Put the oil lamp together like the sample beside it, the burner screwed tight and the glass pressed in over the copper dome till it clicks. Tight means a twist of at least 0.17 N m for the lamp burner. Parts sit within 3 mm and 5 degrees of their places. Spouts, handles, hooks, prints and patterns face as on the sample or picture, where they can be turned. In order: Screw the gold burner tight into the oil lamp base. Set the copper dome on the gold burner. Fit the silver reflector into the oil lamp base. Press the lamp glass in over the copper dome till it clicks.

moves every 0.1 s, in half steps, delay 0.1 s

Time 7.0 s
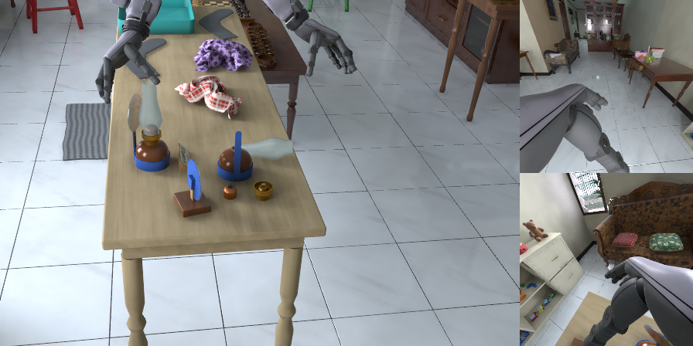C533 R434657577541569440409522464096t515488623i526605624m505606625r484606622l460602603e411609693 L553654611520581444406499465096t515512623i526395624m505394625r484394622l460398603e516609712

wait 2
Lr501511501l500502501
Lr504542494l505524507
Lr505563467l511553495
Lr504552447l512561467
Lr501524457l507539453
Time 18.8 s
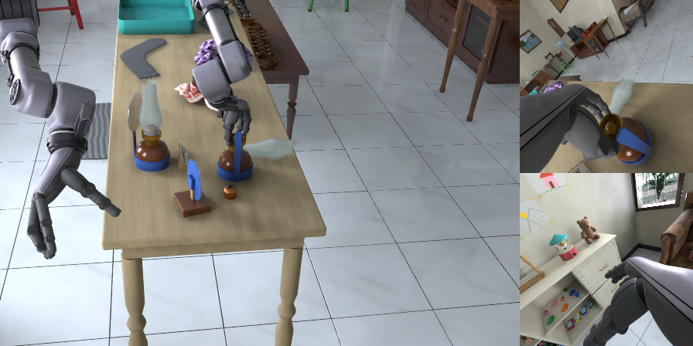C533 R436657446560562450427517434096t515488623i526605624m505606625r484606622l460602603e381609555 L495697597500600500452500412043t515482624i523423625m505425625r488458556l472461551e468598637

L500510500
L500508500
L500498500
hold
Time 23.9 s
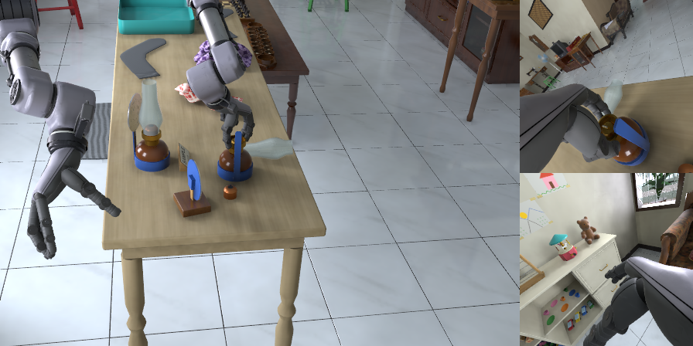C533 R436657446561562450427517434096t515488623i526605624m505606625r484606622l460602603e381609555 L496699596500600500429500429043t515483624i523424625m505424624r489460563l473462557e464596639

L498504502500622500500r500500497l500500498
L498504502500624498500t502478496i499510499r500499497l500500498
L498506502498620498500
L498504502498606500500r500499498l500499498
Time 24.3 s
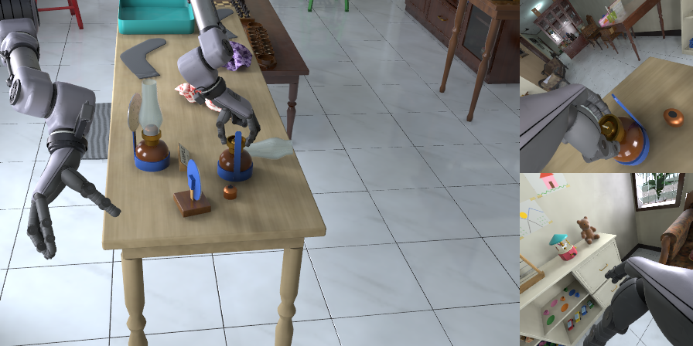C533 R436657446561562450427517434096t515488623i526605624m505606625r484606622l460602603e381609555 L496699596500600501400500507043t515483624i523425625m505424624r489460559l473462554e460587650

L500504502500584500500
L500504502500550500500m500510498r500499498l500499498
hold
hold
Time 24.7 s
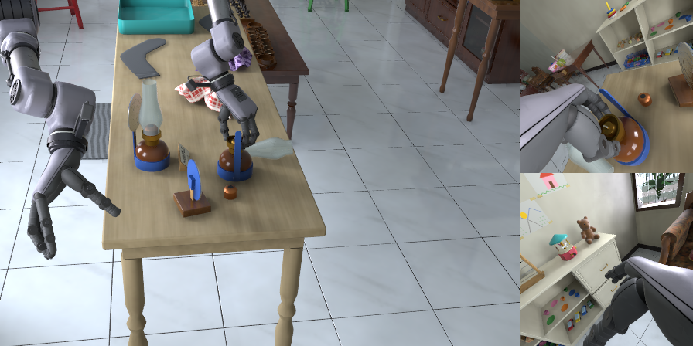C533 R436657446561562450427517434096t515488623i526605624m505606625r484606622l460602603e381609555 L495699596501600500421500562043t515483624i523425625m505424625r488459557l473461552e469583658

Lr500499499l500499499
Lt500483497i499508498m500508498
L500502500t500494500i500503500m500503500
L500500500t500501500i500499500m500499500r500501501l500501501
L500498500500496500500
L500498500500486500500i500499500m500499500
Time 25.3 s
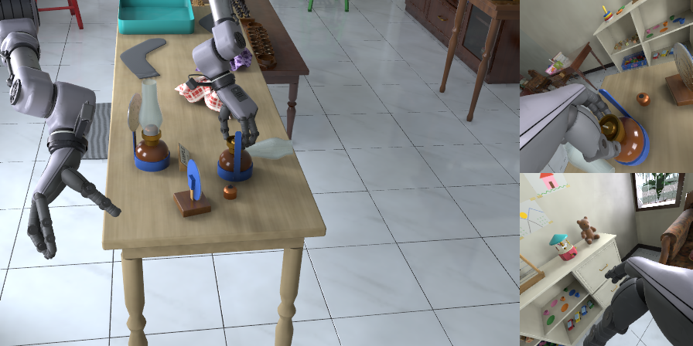C533 R436657446560562450427517434096t515488623i526605624m505606625r484606622l460602603e381609555 L495699596500600500422500563046t515485624i523423625m505423625r488458556l472461551e469583658

L500498500500448502500t500501500i500499500m500499500
L502500500500410500500t500503500i500497500m500497500
L500500498500390500500t500505500i500496500m500496500
L500500500500384500500t500503500m500497500
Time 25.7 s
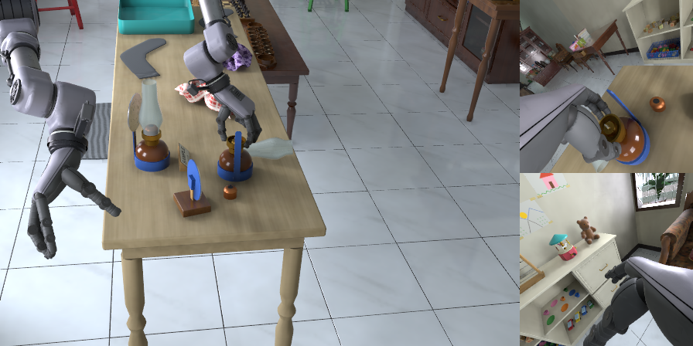C533 R436657446560562450427517434096t515488623i526605624m505606625r484606622l460602603e381609555 L495698596500600500403500524051t515487624i523421625m505421625r488458556l473461552e463585655

L502500500500384498500t500501500r500501504l500501503
L502500500502380498500r500501505l500501505
L500500498502384500500r500502506
L502500500502392502500r500501505l500500504
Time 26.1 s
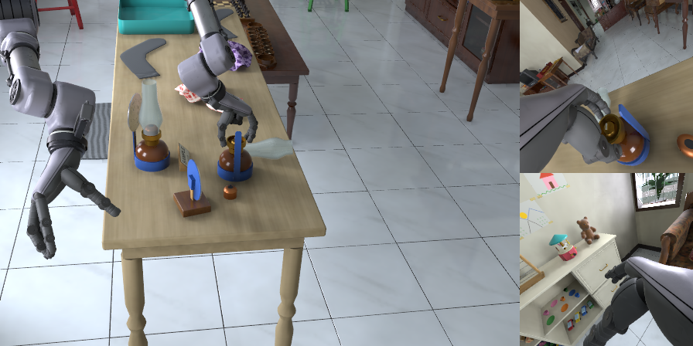C533 R436657446560562450427517434096t515488623i526605624m505606625r484606622l460602603e381609555 L496698596501600499417500445055t515489624i524418625m505419625r489459561l473462556e460593643

L502500500502424502500r500500504l500500503
L500498500502464502500
L498500500r500500502
Lr500500501
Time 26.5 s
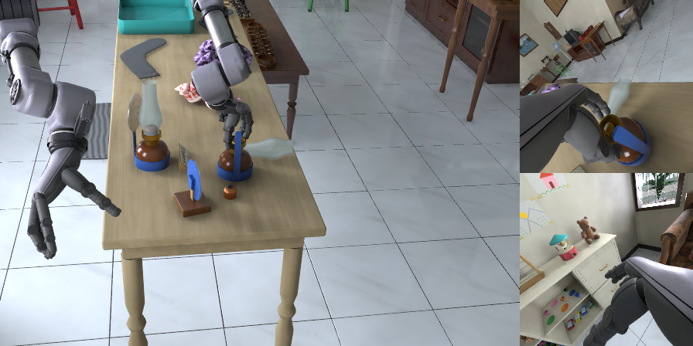C533 R436657446560562450427517434096t515488623i526605624m505606625r484606622l460602603e381609555 L495698596500600500450500414055t515489624i524418625m505419625r489460565l473462559e468599636

L502500500500500500500
hold
Lt500498500i500502500m500501500
Lt500494500i500505500m500505500
L502500500t500491500i499508500m500508500
L502500500500502500500t500495500i500505500m500505500
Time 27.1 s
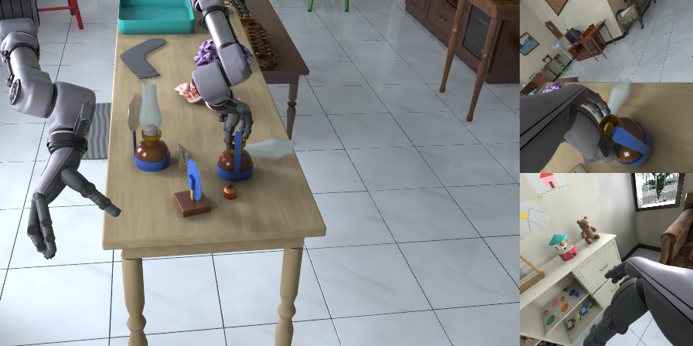C533 R436657446560562450427517434096t515488623i526605624m505606625r484606622l460602603e381609555 L496698596500600500450500413051t515487624i523420625m505420625r489460566l473462559e468599636

Lt500501500i500502500m500499500
L500500500500502500500t501492499i500503499m500503499r500500499
L500500500500504500500t501483497i499507498m500507498r500500497l500500497
L500504500500516500500t502477495i499510498m500510497
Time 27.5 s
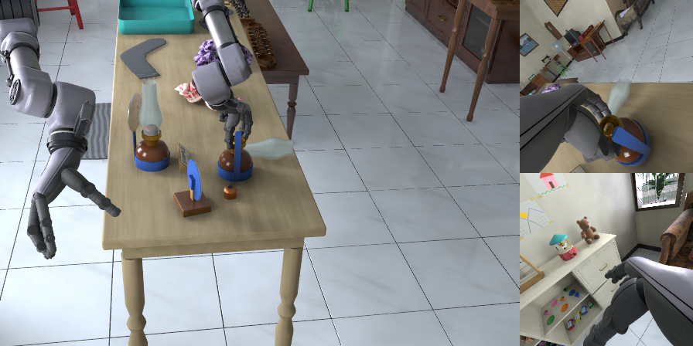C533 R436657446560562450427517434096t515488623i526605624m505606625r484606622l460602603e381609555 L496698596500600500449500414046t515485624i523424625m505423625r489460566l473462559e468599636

L500508500500534500500t501478496r500500497
L500508500500568500500t501478496i499511499m500511498r500500497l500500498
L500506500500600500500l500500498
L500506502500620498500r500500497l500500498
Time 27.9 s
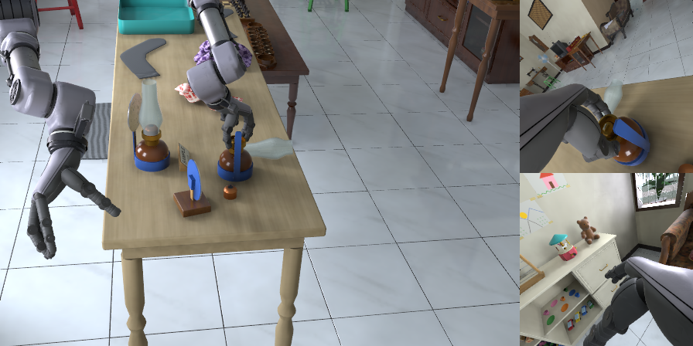C533 R436657446560562450427517434096t515488623i526605624m505606625r484606622l460602603e381609555 L496699596500600500429500429043t514483624i523425625m505424624r489460562l473462556e464596638

L498506502498626498500t503478496m500510498r500499497l500499498
L498506500498622500500
L498506502500620500500m500509498r500499498l500499498
L498506502500606500500
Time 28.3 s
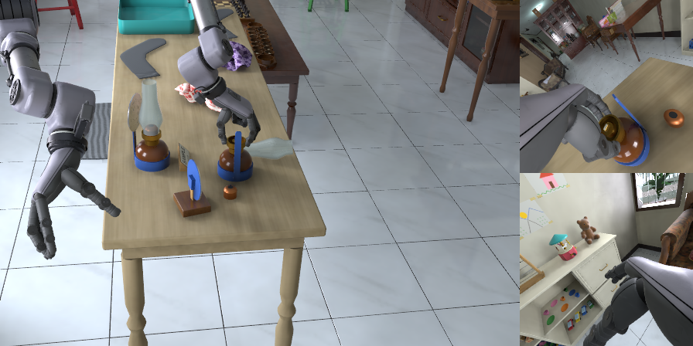C533 R436657446561562450427517434096t515488623i526605624m505606625r484606622l460602603e381609555 L496699596500600500400500507043t515484624i523426625m505425625r488459558l473461554e460587650

L498506502500586500500r500499498l500499498
L498506502498552500500
hold
hold
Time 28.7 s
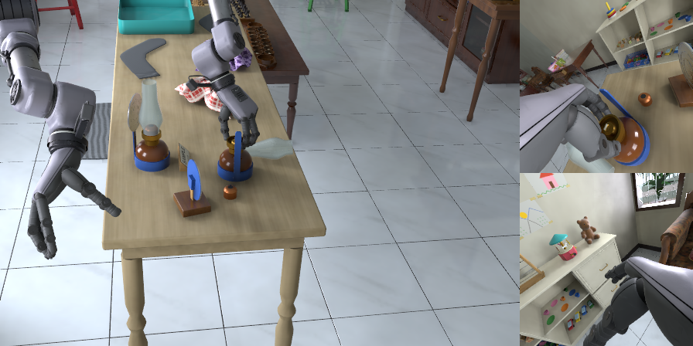C533 R436657446561562450427517434096t515488623i526605624m505606625r484606622l460602603e381609555 L496699596500600500421500562043t516484624i523425625m505425625r488458556l472460551e469583658

hold
L500502500t500488498i500505499m500505499
L500500500t500501500i500501500m500501500
L500498500500496500500i500499500m500499500
L500498500500484500500t500501500
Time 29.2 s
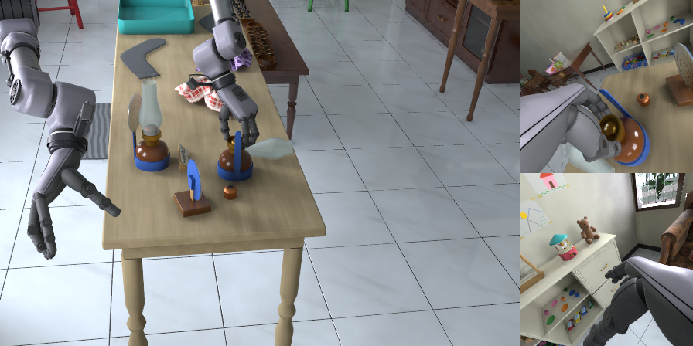C533 R436657446560562450427517434096t515488623i526605624m505606625r484606622l460602603e381609555 L496699596500600499422500563044t516484624i523425625m505424625r488458556l472460551e470583658

L500500500500448500500i500499500m500499500
L500500500500410500500t500501500i500499500m500499500
L500500500500390500500t500504500i500495500m500496500r500500501
L500500500502386500500i501494500m500495500r500501505l500501504
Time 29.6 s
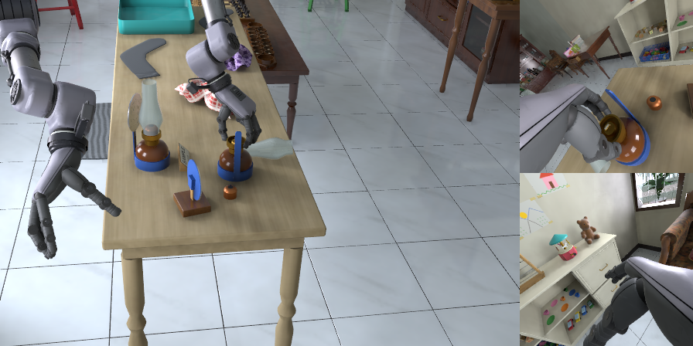C533 R436657446560562450427517434096t515488623i526605624m505606625r484606622l460602603e381609555 L496698596500600499405500533048t516486624i523423626m505423625r488458556l472460551e463585655

L500500500502384500500t500502500r500502506
L500500498502384500500i500499500r500502506l500501505
L500500500500382500500r500501505l500501504
L502500500502390500500r500500504l500501504
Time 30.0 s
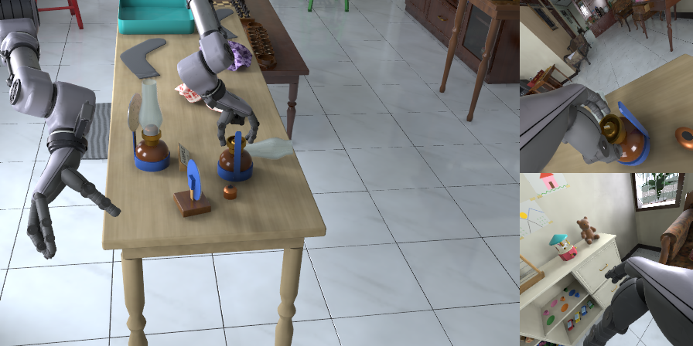C533 R436657446560562450427517434096t515488623i526605624m505606625r484606622l460602603e381609555 L496698596500600499412500453056t516489624i524417626m505418625r489460562l473461555e460593643

L502500500502426502500
L502500498502464502500
L498500502502488502500t499499500
hold
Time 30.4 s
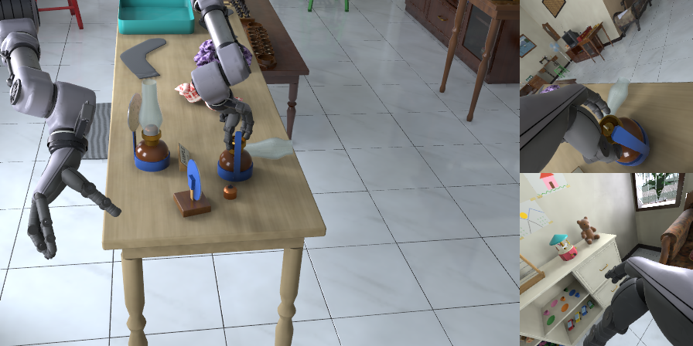C533 R436657446561562450427517434096t515488623i526605624m505606625r484606622l460602603e381609555 L496698596500600500449500414056t516489624i524418626m505418625r489460566l473462559e468599636

L500500500500500500500
hold
L500500500t500498500i500502500m500501500
Lt500495500i500505500m500505500
Lt500492500i499508500m500508500
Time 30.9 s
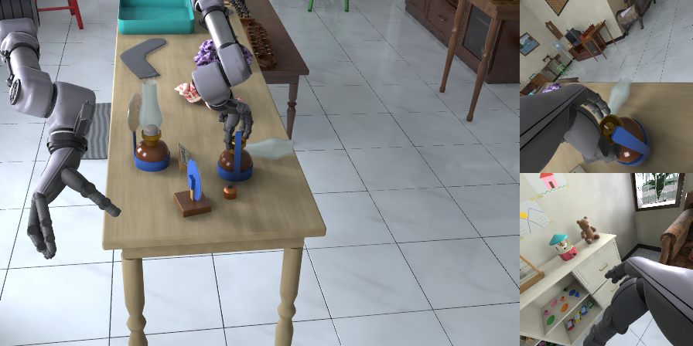C533 R436657446560562450427517434096t515488623i526605624m505606625r484606622l460602603e381609555 L496698596500600500450500413053t515487624i524419626m505418625r489460566l473462559e468599636

Lt500495500i500505500m500505500
L500500500500502500500t500501500m500505500
Lt501496499i500503499m500502499
L500502500500504500500t501487498i499507499m500505499r500500498l500500498
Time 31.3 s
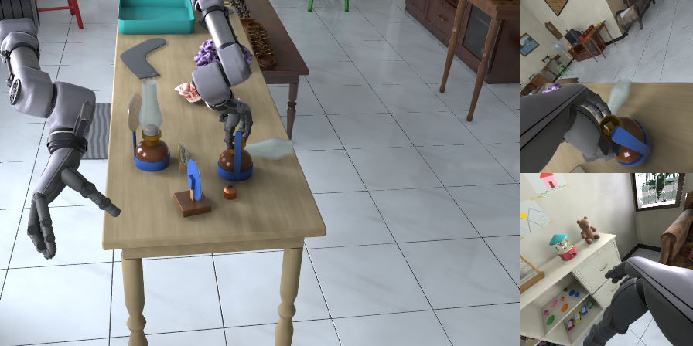C533 R436657446560562450427517434096t515488623i526605624m505606625r484606622l460602603e381609555 L496698596500600500449500414047t515486625i523423626m505424625r489460566l473462559e468599636

L500504500500516500500t502478496i499510498m500508498r500500497
L500508500500534500500t502477496i499511498m500509498l500500497
L500508500500568500500i499512498m500510498r500500497
L500506500500600500500r500500497l500500498
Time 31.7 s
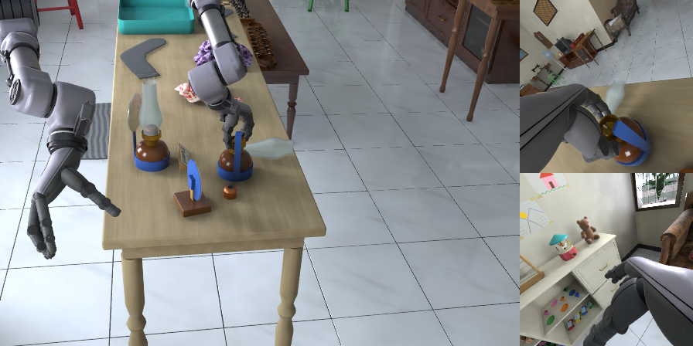C533 R436657446560562450427517434096t515488623i526605624m505606625r484606622l460602603e381609555 L496699596500600500436500423043t515483624i523425625m505425625r489460563l473462557e466598637

L500506500500622500500t502477496l500500498
L498506498498624500500t502477496m500509498r500500497l500500498
L498506498498622500500
L498506500498620500500r500499497l500499498
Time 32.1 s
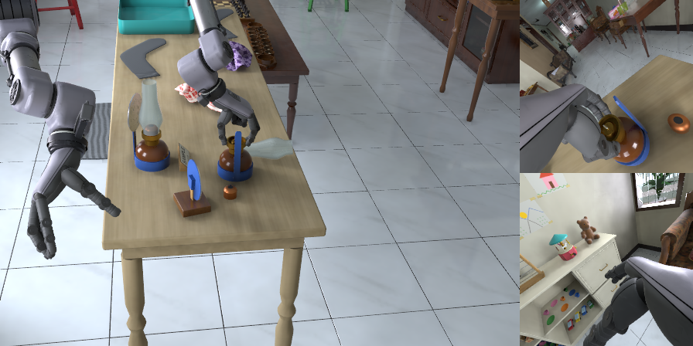C533 R436657446561562450427517434096t515488623i526605624m505606625r484606622l460602603e381609555 L496699596500600500400500496043t514484624i523425625m505425625r489460559l473462554e459590647

L496506500498608500500
L498504500498586500500
L498504500500550500500r500499499l500499498
hold
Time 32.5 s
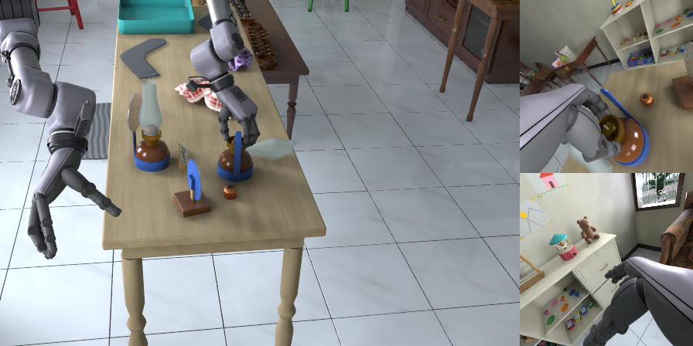C533 R436657446561562450427517434096t515488623i526605624m505606625r484606622l460602603e381609555 L496699596500600500420500560043t515484624i523425625m505425625r488459557l473461553e468584657

hold
L498506500498500500500r500499499l500499499
hold
hold
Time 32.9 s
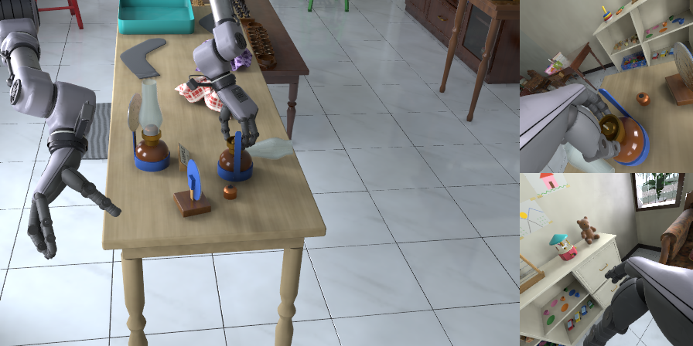C533 R436657446561562450427517434096t515488623i526605624m505606625r484606622l460602603e381609555 L496699596500600500423500564043t515483624i523425625m505425625r488458556l472460551e470583658

L498502500t501483497i499508499m500507498
L498500500t500494500i500503500m500502500
L500498500500496500500t500501500i500500499m500501500
L500498500500484500500i500499500m500499500
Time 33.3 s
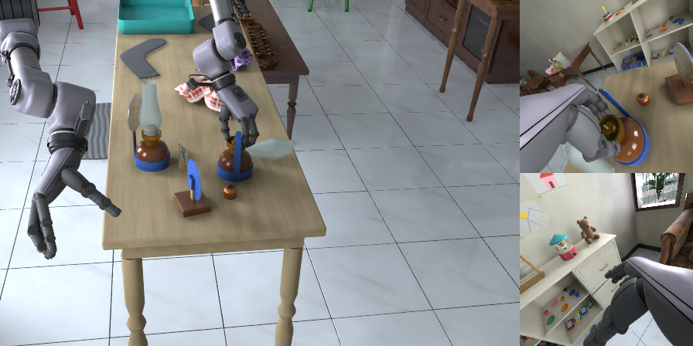C533 R436657446561562450427517434096t515488623i526605624m505606625r484606622l460602603e381609555 L495699596500600500423500563045t514484624i523424626m505424625r488457556l472460550e470583658

L500500500500448500500t500501500
L498500500500410500500i500499500
L498500498500390500500t501502500i500498500m500498500
L500500500500386500500t501503500i500495500m500495500r500501503l500501503
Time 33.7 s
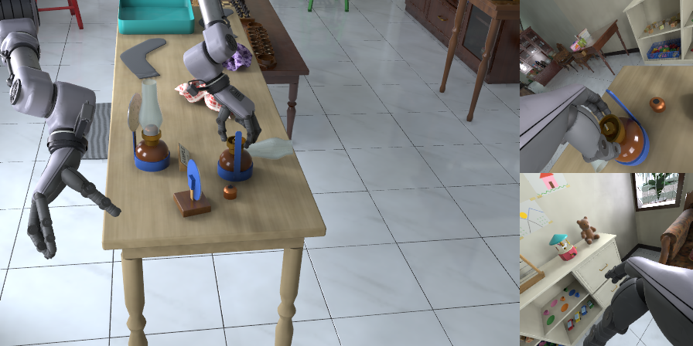C533 R436657446560562450427517434096t515488623i526605624m505606625r484606622l460602603e381609555 L495699596500600499403500524048t514486624i523422625m505422625r488457556l472460550e463585654

L500500502502384500500m500495500r500501505l500501504
L500500500502382500500r500501505l500501504
L500500500502382500500m500499500r500501506l500501505
L502500500502390500500r500501505l500501504
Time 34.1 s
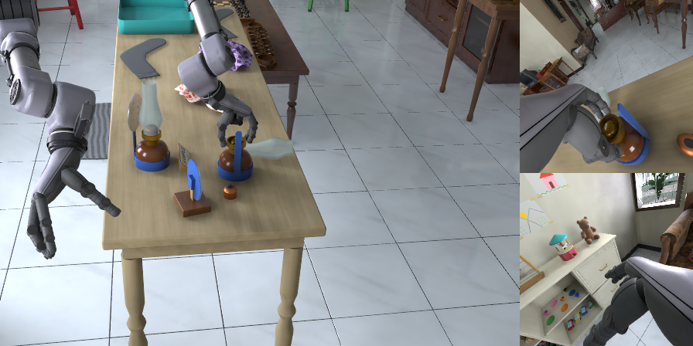C533 R436657446560562450427517434096t515488623i526605624m505606625r484606622l460602603e381609555 L495699596500600499416500445055t515489624i524418625m505418625r488458561l473461554e460593643

L502500500502424502500r500501504l500501504
L500500500502464502500
L498500502502488502500
Lr500500501
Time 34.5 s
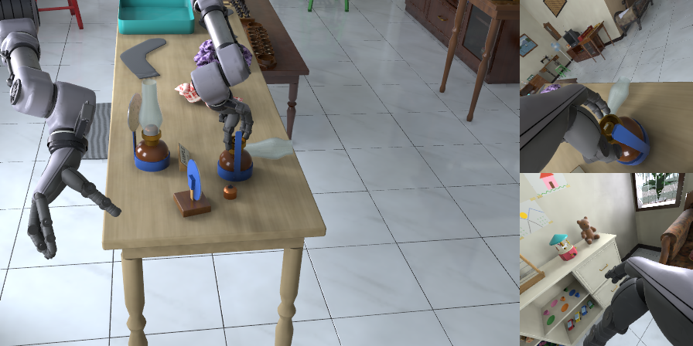C533 R436657446560562450427517434096t515488623i526605624m505606625r484606622l460602603e381609555 L495699596500600500449500414056t515489624i524418625m505418625r489460565l473462559e468599636

L502500500500500500500
hold
Lt500498500i500502500m500502500
L502500500t500495500i500505500m500505500
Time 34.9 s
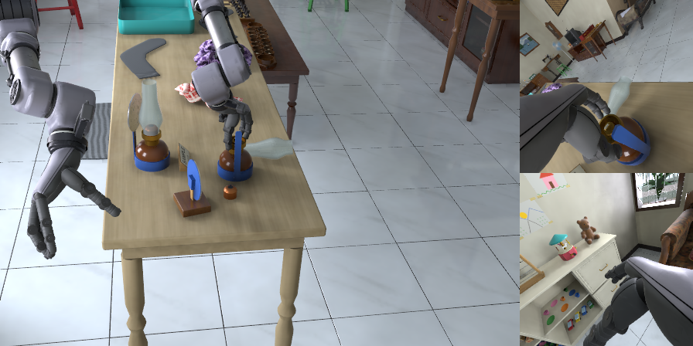C533 R436657446560562450427517434096t515488623i526605624m505606625r484606622l460602603e381609555 L495699596500600500450500414056t515489624i524418625m505418625r489460566l473462559e468599636

Lt500491500i499508500m500508500
L502500500500502500500t500495500i500505500m500505500
Lt500501500i500505500m500505500
L500500500500502500500t500496499i500502499m500502499
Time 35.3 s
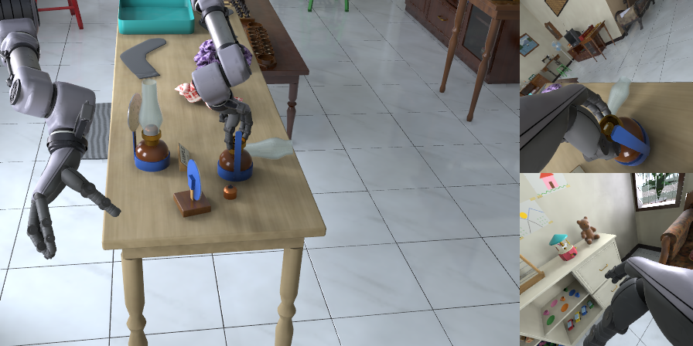C533 R436657446560562450427517434096t515488623i526605624m505606625r484606622l460602603e381609555 L496699596500600500449500414046t515485625i523423626m505423625r489460566l473462559e468599636

L500500500500504500500t501486498i500506499m500505499r500500497l500500498
L500504498500516500500t502477496i499508499m500508498
L500508500500534500500t501477496i499510499m500509498r500500497l500500497
L500508500500568500500t501477495i499511498m500511497r500500497
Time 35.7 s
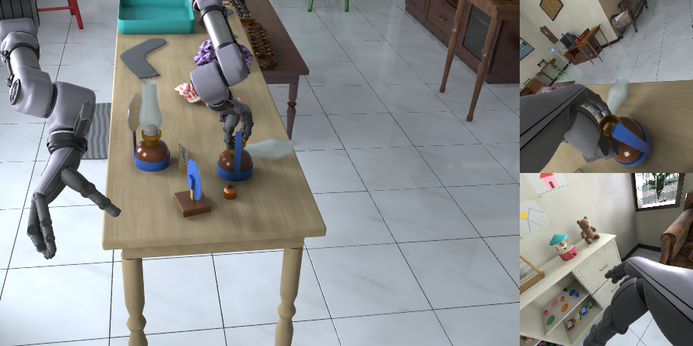C533 R436657446560562450427517434096t515488623i526605624m505606625r484606622l460602603e381609555 L496699596500600500443500418044t515484624i523424625m505424625r489460564l473462557e467598636

L500506500498600500500i499511498r500500497l500500498
L500506500500618500500l500500498
L498506500500622500500t503477496r500500497l500500498
L498506500500624500500
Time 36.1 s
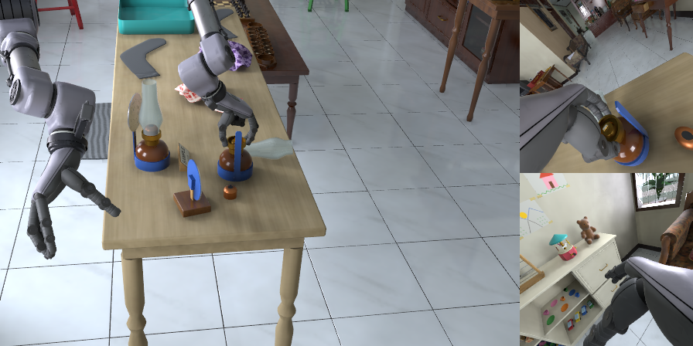C533 R436657446561562450427517434096t515488623i526605624m505606625r484606622l460602603e381609555 L496699596500600501403500474043t514484624i523426625m505425625r489460560l473462555e460592644

L498506502498618500500r500499497l500499498
L498504502498606500500
L498504502498588500500
L498506502498552500500m500509498r500499499l500499498
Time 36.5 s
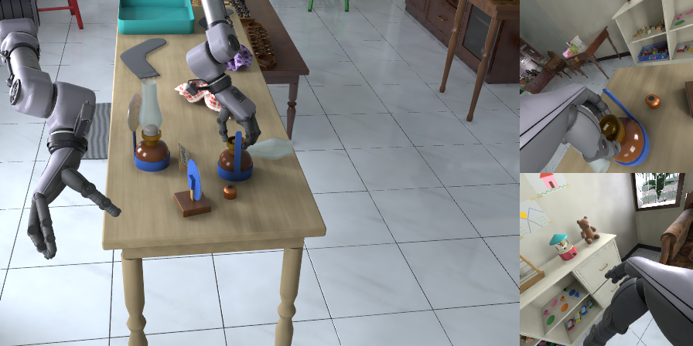C533 R436657446561562450427517434096t515488623i526605624m505606625r484606622l460602603e381609555 L496699596500600500414500550043t515484624i523425625m505425625r488459557l473461553e465585655

hold
L500504500500504500500
hold
hold
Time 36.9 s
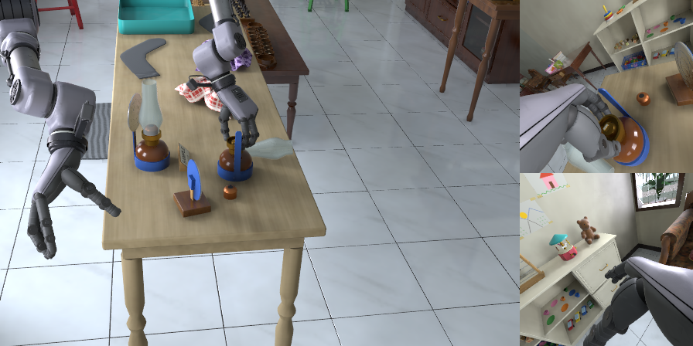C533 R436657446560562450427517434096t515488623i526605624m505606625r484606622l460602603e381609555 L496699596500600500422500563043t516484624i523425625m505425625r488458557l472460551e469583658

L500502500t501483497i499508499m500507499r500499499
L500500500500498500500t500494500i500503500m500503500r500500499
L500498500500494500500t500501500i500499500m500500499r500501500
L500498500500484500500m500500499r500501501
L500500500500448500500i500499500m500499500r500500501
L500500500500410500500t501500500i500499500m500499500
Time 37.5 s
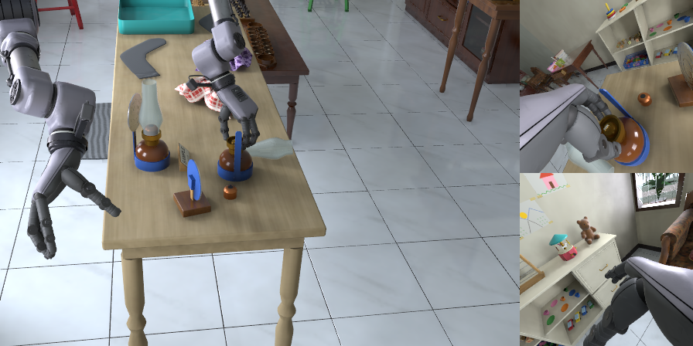C533 R436657446560562450427517434096t515488623i526605624m505606625r484606622l460602603e381609555 L496699596500600500419500559047t515486624i523424625m505424625r488458556l472460551e468583658

L498500500500388500500t500503500i500497500m500497500
L500500500500384500500t500505500i500496500m500496500
L500500500502382500500t500503500
L500500500502384500500r500501503l500501503
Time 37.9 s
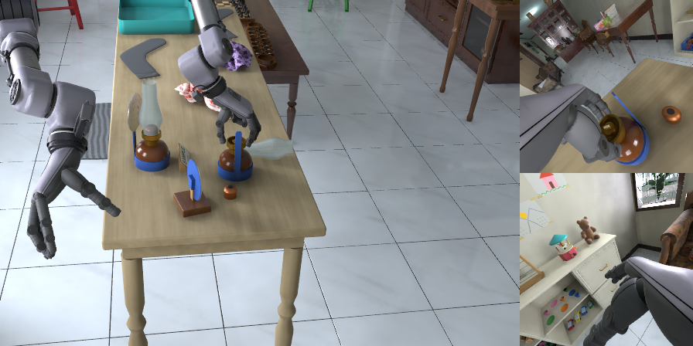C533 R436657446560562450427517434096t515488623i526605624m505606625r484606622l460602603e381609555 L496699596500600499400500491052t515488624i523421625m505421625r488458557l472460551e459588649

L500500500502384500500t500499500i500499500m500499500r500501505l500501504
L502500500502390500500r500502506l500501505
L502500500502424500500r500501505l500501505
L502500500502462502500r500501504l500501504
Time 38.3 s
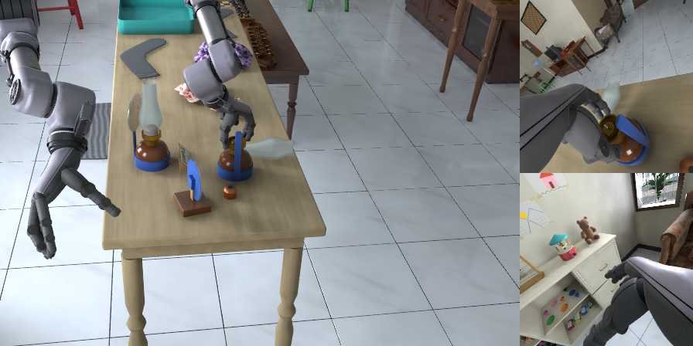C533 R436657446560562450427517434096t515488623i526605624m505606625r484606622l460602603e381609555 L496699596501600499437500422055t515489624i524419625m505419625r489459561l473461555e465597638

L498500502r500500503l500501503
hold
L500500500500500500500
hold
Lt500498500i500502500m500501501
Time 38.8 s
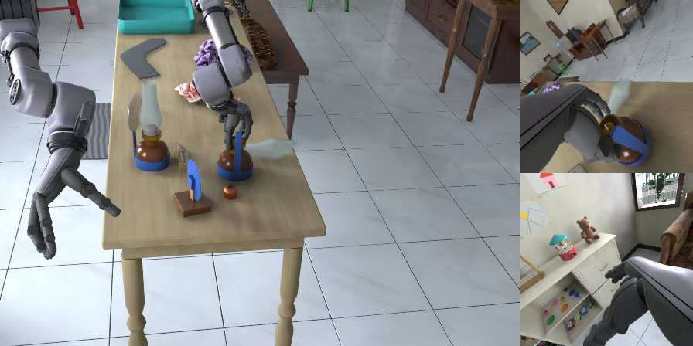C533 R436657446560562450427517434096t515488623i526605624m505606625r484606622l460602603e381609555 L496699596500600500451500413055t515489624i524419625m505419625r489460566l473463559e468599636

Lt500494500i500505500m500505501
Lt500491500m500508500
Lt500495500i500505500m500505500
L500500500500502500500t500501500i500502500m500501500
Lt500493499i500504500m500504499r500500499
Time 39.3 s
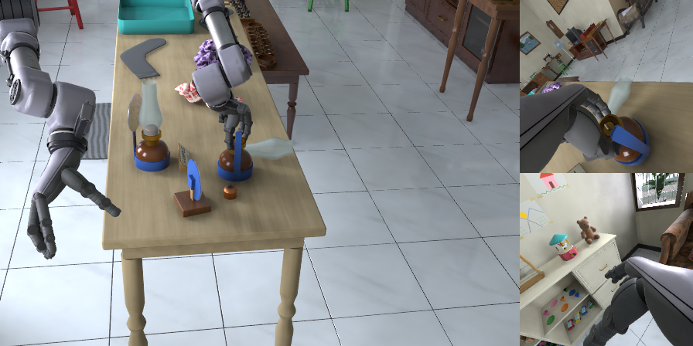C533 R436657446560562450427517434096t515488623i526605624m505606625r484606622l460602603e381609555 L496699596500600500451500413046t515484625i523423625m505423626r489460566l473463559e468599636

L500500500500504500500t501484498i499507499m500508498r500500497l500500498
L500504500500516500500t501477495i499510498m500511497
L500508500500534500500i499510498r500500497l500500497
L500508500500568500500t501477495i499511498m500512497r500500497
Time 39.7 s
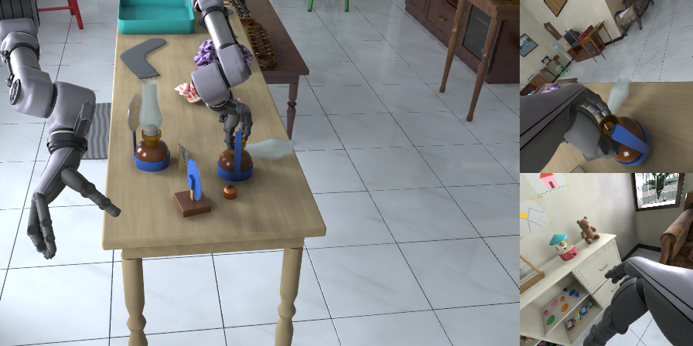C533 R436657446560562450427517434096t515488623i526605624m505606625r484606622l460602603e381609555 L496699596500600500447500416043t515483624i523424625m505424625r489460563l473463558e467599636

L500506500500602500500l500500498
L498506500500618500500t503478495r500500497l500500498
L498506500500624500500r500499497l500500498
L498506500498624500500
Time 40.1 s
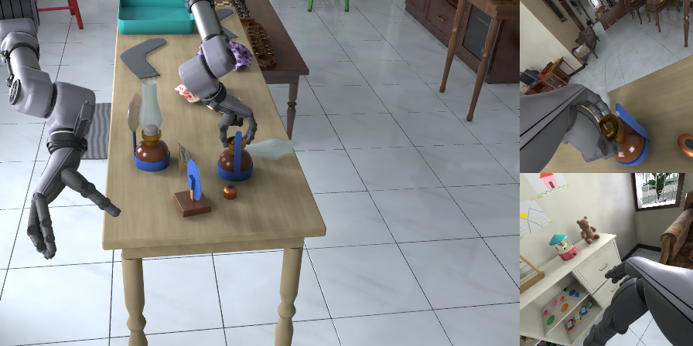C533 R436657446560562450427517434096t515488623i526605624m505606625r484606622l460602603e381609555 L496699596500600500407500462043t514483624i523425625m505425625r489460560l473463555e460592643

L498506500498622500500r500499498l500499498
L498506500498606500500
L498506500498586500500r500499498l500499498
L498504500498550500500
